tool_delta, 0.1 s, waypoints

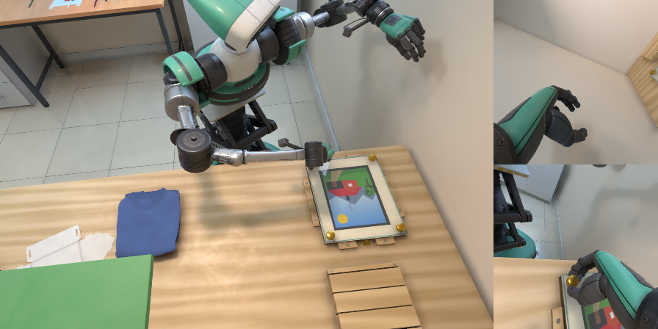R 177 887 602, -2 100 1, 48 1 88, 15, tips 15 32 124, 25 63 126, 6 60 124, -10 43 56, -22 42 51. L 460 593 781, 61 65 -45, -5 60 80, 43, tips 15 -18 125, 24 -76 125, 6 -76 125, -10 -41 66, -21 -39 60. Base. Camera 922, -5 82 57, 100 6 0

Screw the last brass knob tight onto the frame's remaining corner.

R501501499499499523486t505530487i495481493m500489495r500500500l501498501 L500500500500500500501t499501500i500499500m500500501r500500500l500500500 B500500500
